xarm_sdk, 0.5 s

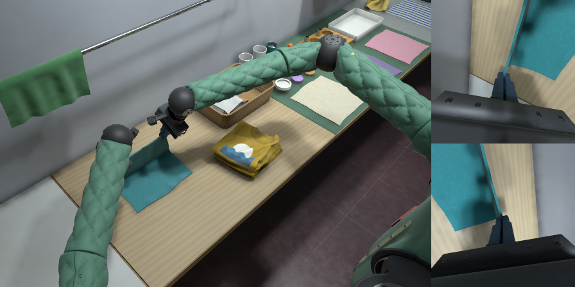R 911 80 129, 43 10 -90, 90 0 43, 3. L 911 296 129, 43 0 -90, -90 0 -43, 2. Base. Camera 144 620 1027, 48 -51 -71, -71 -70 2
right.set_servo_cartesian([911.4, 80.0, 129.3, 154.4, -5.4, 92.4])
right.set_gripper_position(21)
left.set_servo_cartesian([911.3, 296.4, 129.3, -154.4, 0.1, -90.2])
left.set_gripper_position(19)
base.move(0.0, 0.0, 0.0)

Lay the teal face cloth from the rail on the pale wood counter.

right.set_servo_cartesian([870.2, 77.8, 102.2, 147.4, -1.2, 91.1])
right.set_gripper_position(0)
left.set_servo_cartesian([871.5, 291.2, 102.1, -147.2, 0.0, -90.1])
left.set_gripper_position(0)
base.move(0.1, -0.1, 0.0)
